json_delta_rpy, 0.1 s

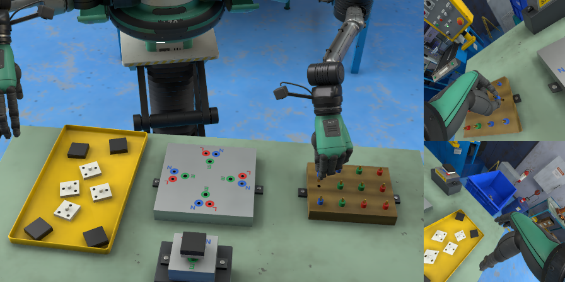R 539 -344 273, 0 0 -100, 100 0 0, 96, tips 15 -12 123, 21 106 124, 4 106 125, -13 107 122, -28 104 102. L 607 288 78, -1 1 -100, -100 2 1, 1, tips 15 -35 124, 16 -57 125, 7 -44 68, -9 -40 60, -21 -40 54. Base. Camera 1456 -86 997, -73 11 -68, 15 99 0

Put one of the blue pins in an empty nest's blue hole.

{"left": {"position": {"x": -5.0, "y": -16.7, "z": 7.1}, "rotation": {"roll": 0.0, "pitch": -0.1, "yaw": -0.4}, "grip": 0.00, "middle": {"middle_x": 0.0, "middle_y": -0.1, "middle_z": -1.7}, "ring": {"ring_x": -1.0, "ring_y": -0.9, "ring_z": -1.5}, "little": {"little_x": -0.3, "little_y": -0.8, "little_z": -1.0}}}
